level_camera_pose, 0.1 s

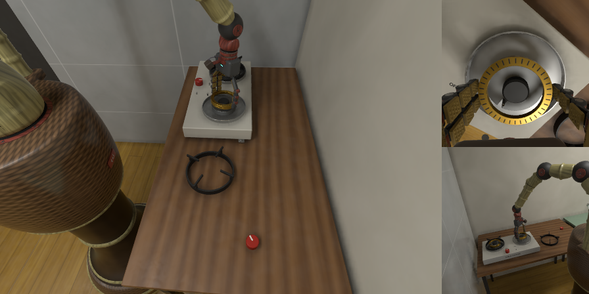R -1 579 743, -8 99 -5, 56 0 -83, 113. Base. Camera 1501, -2 77 64, 100 3 0
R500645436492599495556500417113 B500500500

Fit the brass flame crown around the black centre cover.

R500646436492599494556500417102
